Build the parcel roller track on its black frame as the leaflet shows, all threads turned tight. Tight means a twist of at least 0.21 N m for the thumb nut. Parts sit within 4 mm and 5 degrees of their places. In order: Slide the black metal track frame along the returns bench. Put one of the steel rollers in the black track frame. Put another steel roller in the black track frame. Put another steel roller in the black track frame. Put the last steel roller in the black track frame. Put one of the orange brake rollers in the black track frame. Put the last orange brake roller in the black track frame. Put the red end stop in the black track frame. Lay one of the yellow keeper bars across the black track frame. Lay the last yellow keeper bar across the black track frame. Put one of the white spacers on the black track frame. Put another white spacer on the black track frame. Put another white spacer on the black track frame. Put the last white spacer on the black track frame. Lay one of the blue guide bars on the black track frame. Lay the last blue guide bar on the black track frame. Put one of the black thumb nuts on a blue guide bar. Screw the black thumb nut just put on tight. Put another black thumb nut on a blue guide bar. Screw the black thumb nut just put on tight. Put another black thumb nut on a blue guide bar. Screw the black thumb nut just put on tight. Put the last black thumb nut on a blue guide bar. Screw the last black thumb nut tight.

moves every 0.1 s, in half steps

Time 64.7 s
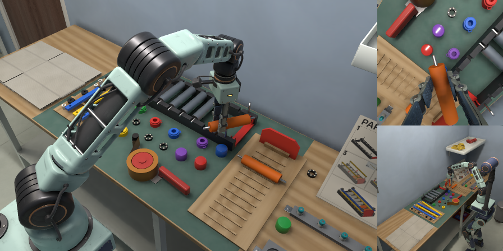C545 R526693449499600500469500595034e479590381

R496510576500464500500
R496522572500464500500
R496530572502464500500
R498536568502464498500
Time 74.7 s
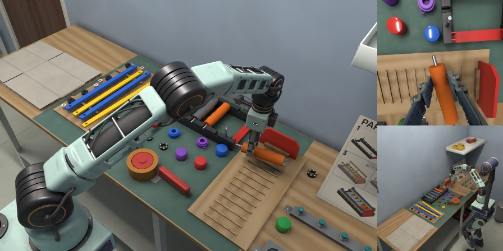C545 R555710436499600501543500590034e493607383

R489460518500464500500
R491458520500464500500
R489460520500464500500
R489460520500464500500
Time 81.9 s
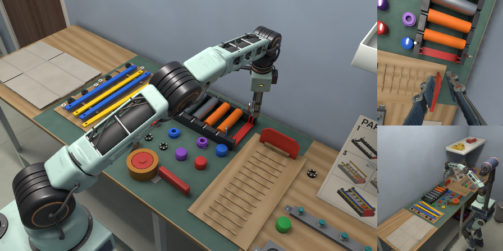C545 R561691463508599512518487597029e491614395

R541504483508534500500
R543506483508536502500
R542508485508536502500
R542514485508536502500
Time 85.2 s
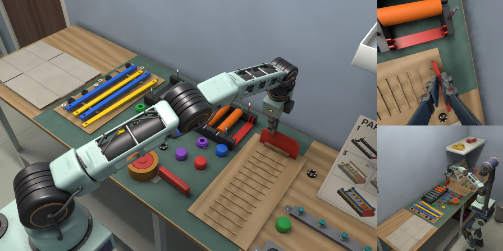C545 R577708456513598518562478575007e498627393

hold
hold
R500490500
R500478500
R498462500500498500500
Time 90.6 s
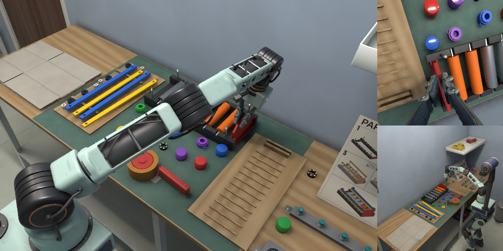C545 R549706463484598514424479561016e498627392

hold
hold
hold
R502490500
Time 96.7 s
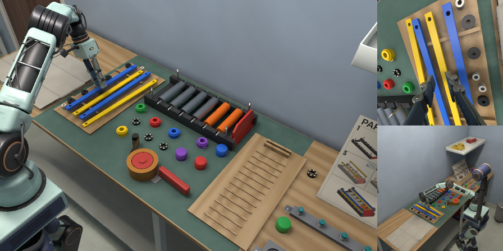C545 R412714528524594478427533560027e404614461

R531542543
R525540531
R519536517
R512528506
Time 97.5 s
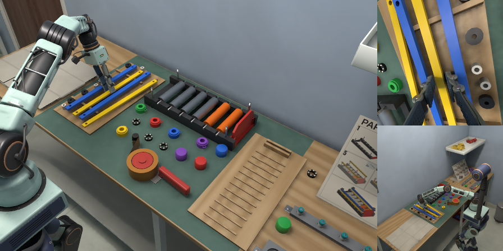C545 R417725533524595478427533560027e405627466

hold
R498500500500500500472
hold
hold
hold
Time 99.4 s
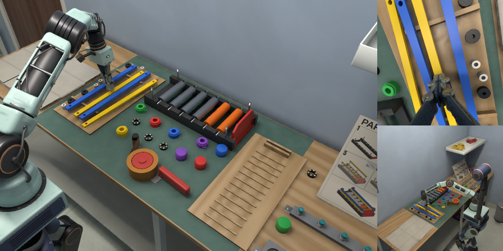C545 R419721532510599491424513564000e416616459

R498502500500500502500
hold
hold
R502502498504500504500
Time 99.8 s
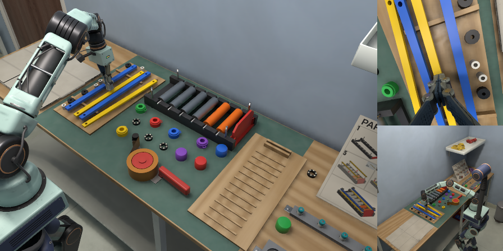C545 R419721533509599491424513564000e416616458

R504504496506500508500
R508506496510500512500
R506510496510500514500
R504510496508500512500
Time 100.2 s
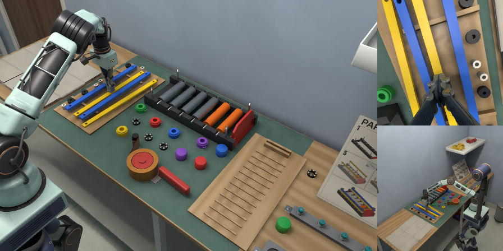C545 R420723531500600498423502564000e422614454

R502510498
R500508500502500502500
R498508502
R494508506
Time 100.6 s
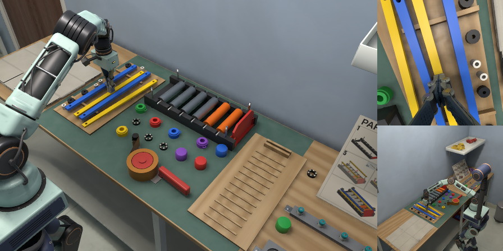C545 R420723532499600500423499564000e424613453

R490508508
R488508506
R490508504
R494508502
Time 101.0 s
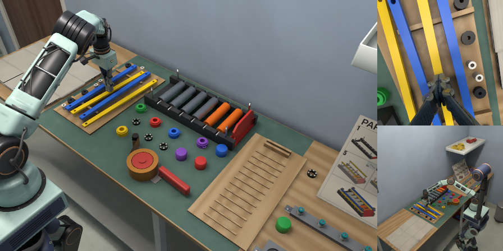C545 R418723533499600500424499564000e423614454

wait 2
R498500500
R496488498500500500523
R492462492
R487440482
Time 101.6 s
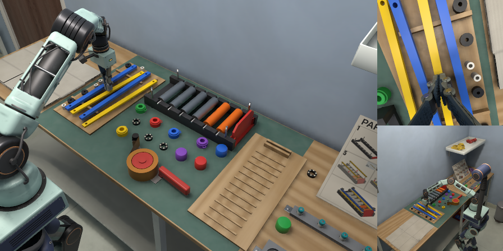C545 R417720532499600500423499564006e422611453

R477432469
R467436455
R458452447e493444460
R456470445
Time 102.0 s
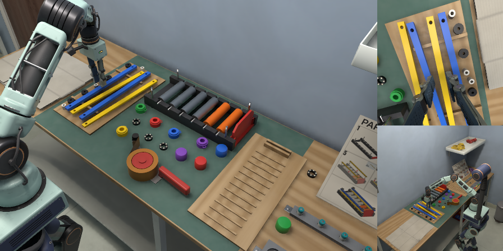C545 R410706524499600501423499564029e420598444

R467486457
R477492471
R490498486498500502500
hold
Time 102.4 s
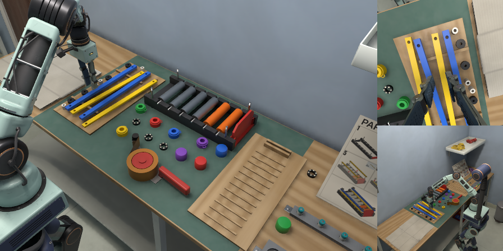C545 R405704517499600500423499564029e419592440

R500502500
hold
R500502502
R506506508
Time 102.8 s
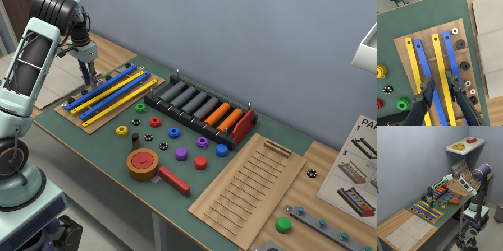C545 R405704517498600500423499564029e419593440

R514514516500502500500
R525528529500504500500
R533538543500504500500
R538544551500506500500
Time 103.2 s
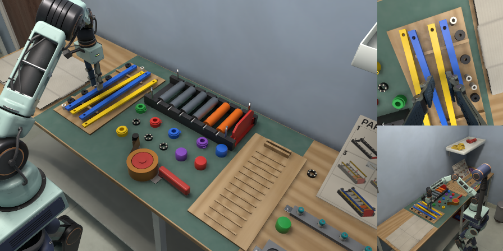C545 R410710523498600499425499566029e421599445

R537544549500506498500
R533542541500504498500
R525540533
R515534520502502500500
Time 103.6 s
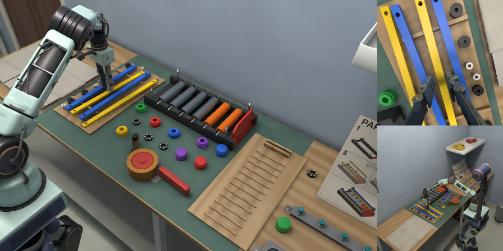C545 R417719532498600498427500568029e422612453

R508530508
R502520502
R500514502
hold
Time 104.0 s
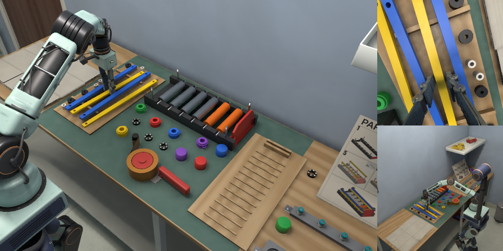C545 R418724533498600499428499569029e422615455

R500502500
R500500498500500500471
R500500500
hold
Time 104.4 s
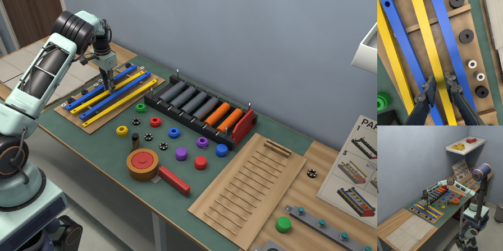C545 R418724533499600499428499569020e422615455

hold
hold
hold
hold
hold
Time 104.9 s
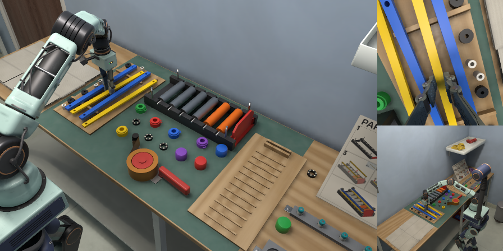C545 R418724533499600499428499569019e422615455

R500490500
R502478498500502500500
R508464494500506500500e508480486
R520454487500512500500e511474480
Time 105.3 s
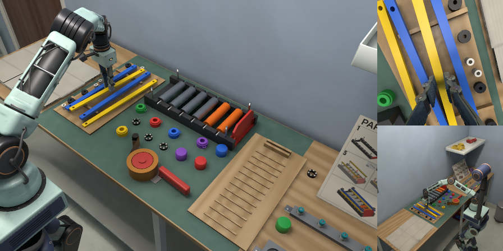C545 R419719532499600499430499571019e422612453

R537448479500520500500e513464472
R549450471500528500500e517462465
R559452468500534500500
R563456464500536500500
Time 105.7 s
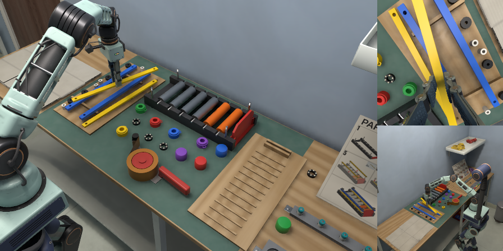C545 R430708526499600500447499585019e426604446

R565456464502536500500
R567458462502536498500
R569466460500538498500
R571474460500538500500
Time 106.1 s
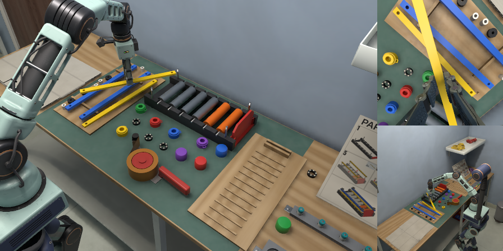C545 R445700517500600501473499596019e428597438

R575482460500538500500
R577486458500538500500e523490469
R575490458500536500500
R575490458502536500500
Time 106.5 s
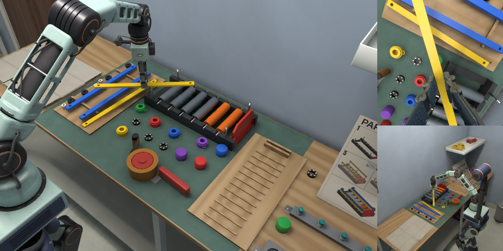C545 R461697508500600502501498600019e433594431

R577490458502538498500
R575490458502538498500
R577492458500536500500
R575494458500536500500
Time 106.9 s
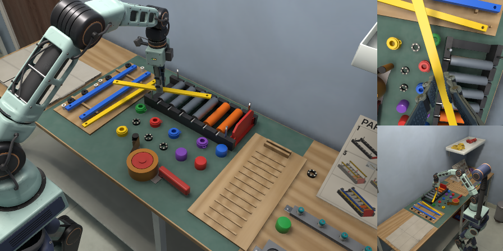C545 R478695499500600502529497596019e436593426

R577498456502538500500
R575500456502536500500e527510477
R571502460502534500500
R567506464502532500500
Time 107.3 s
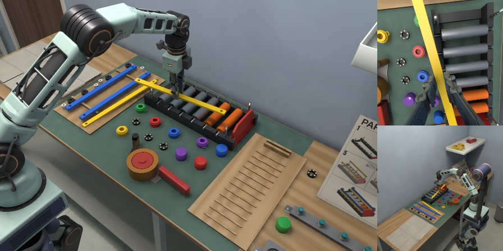C545 R494696490501600504554496584019e442595422

R551512470500524500500
R533520481500516498500
R518520491500510498500
R506516496
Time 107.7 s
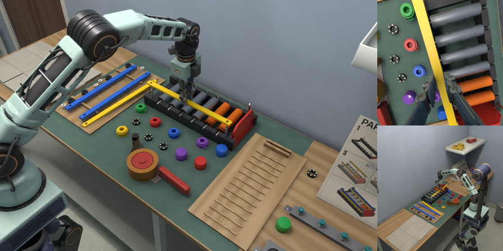C545 R500700486501600504563496578019e445598421

hold
hold
hold
hold
R500506504
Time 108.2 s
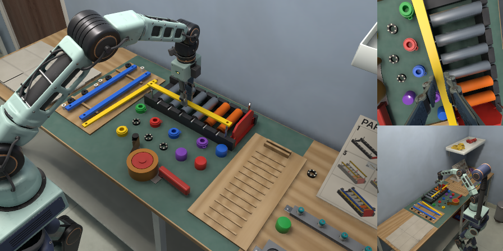C545 R500700486501600504563496578019e445598422

R500512506
R500514504
R500512500
R500510498
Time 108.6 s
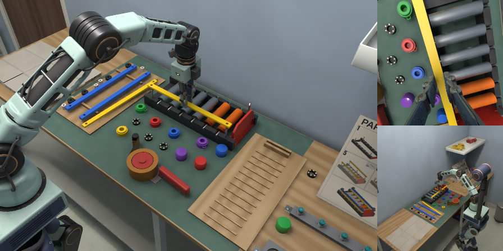C545 R500703487501600504563496578019e446600423

R500510500
R500510500
R500510498
R498510498
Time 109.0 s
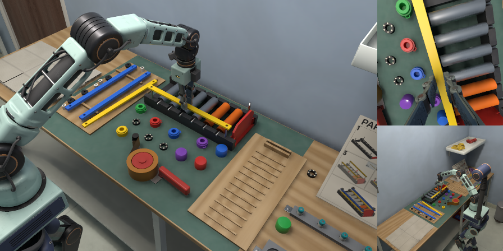C545 R500705487501600504563496578019e446600423

R498512498
R498516498
R500516500
R500510500
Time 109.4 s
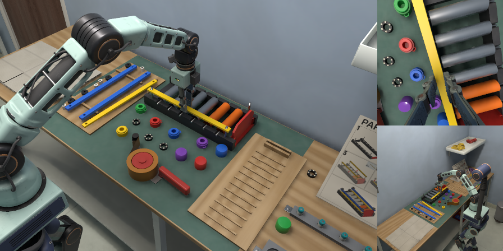C545 R500708486502600504563496578019e447601423

hold
hold
R500508500498498502500
R502520500496500504500
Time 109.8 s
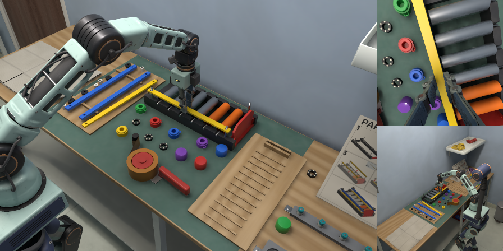C545 R500709487501600503563497578019e447602424

R502530500496500504500
R500530502496500502500
R500524502
R500516502
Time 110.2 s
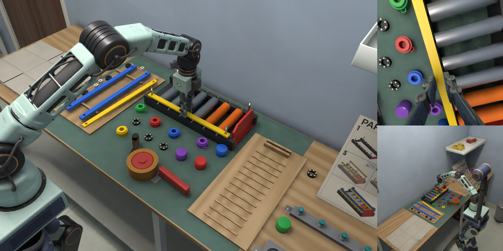C545 R500715487499600500563501578019e449607426

R500510500
R500508500500498500510
hold
hold
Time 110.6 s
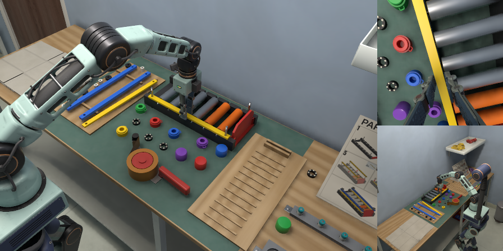C545 R500717487499600500562501578029e449608427

hold
hold
hold
R498492500
R498482500
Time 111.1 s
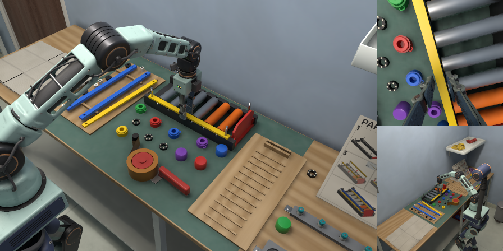C545 R500717487499600500562501578029e449608427

R492470502500496502500
R482466503502492502500
R466472505504484502500
R452482505506476504500
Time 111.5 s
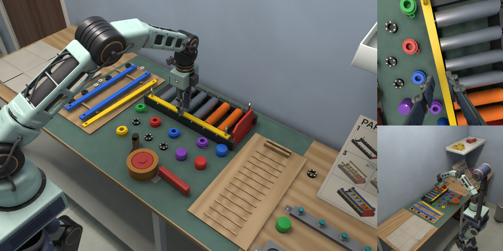C545 R496710487498600502557500582029e447603425

R442488510506468504500e493472476
R438494510506466504500
R434496512508466506500
R434496510508466506500
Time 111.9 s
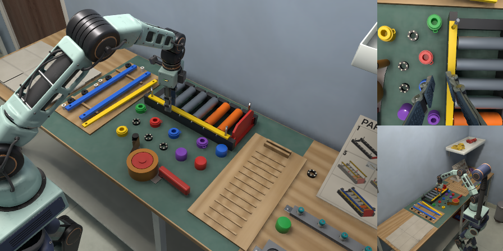C545 R483708490494600507535496593029e445597420

R434496510508466504500
R432496512510466504500
R432498510510466504500
R436500508510468502500
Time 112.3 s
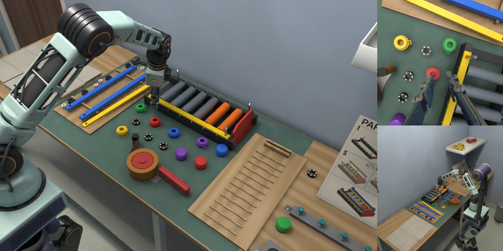C545 R468707492490599512510489599029e442592416

R434500510510466502500
R434500512510466502500
R434500512510468502500
R432500510512466502500e502494486
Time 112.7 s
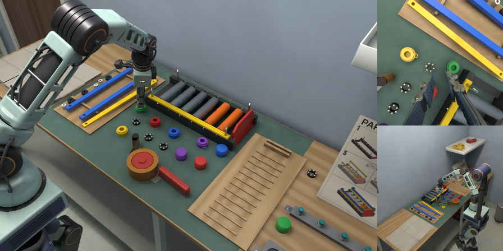C545 R454707495486598517486481597029e440589414

R434498510512466502500e504496484
R436500510512468500500e502498490
R434500512512468500500
R434500510512468500500
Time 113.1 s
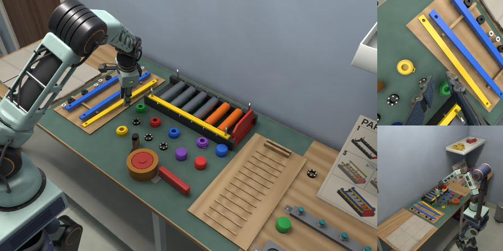C545 R439707497482596522462473588029e440588412

R434500510512468500500
R436500510514468498500
R438502510514470498500
R444500510512474498500
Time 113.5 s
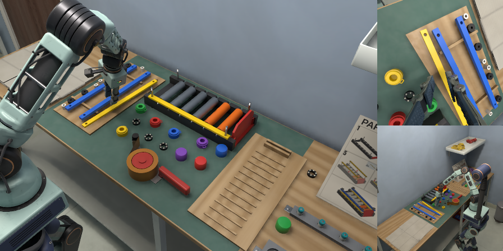C545 R425707499478594527442465573029e440587411

R460500507508480500500
R476500503504488500500
R490500502
R496500502502498500500
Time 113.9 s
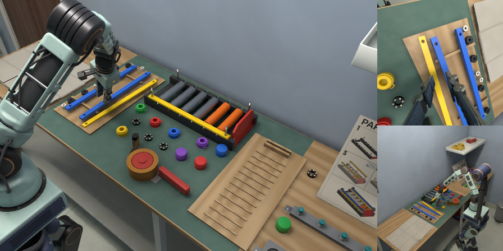C545 R419707500476593528434463566029e439587412

hold
hold
R506504506
R516508516
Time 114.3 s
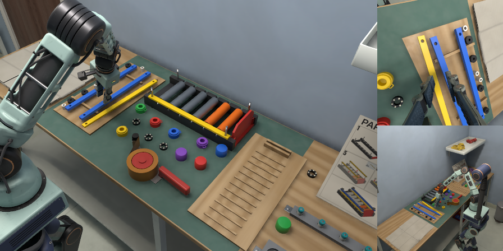C545 R420707501476593529434463565029e440588412

R531514529
R541520537e529538523
R547524543
R549524547
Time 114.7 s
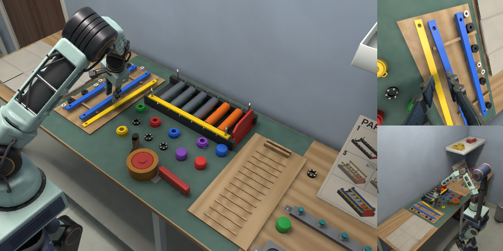C545 R428711508475593528434463565029e446595417

R549524547
R551524546
R549524547
R545524545
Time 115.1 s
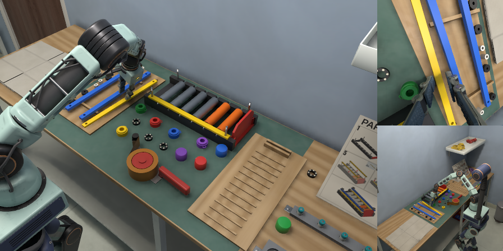C545 R439716518475593528434462565029e450606424

R537526539
R525524529
R511524520
R500522512
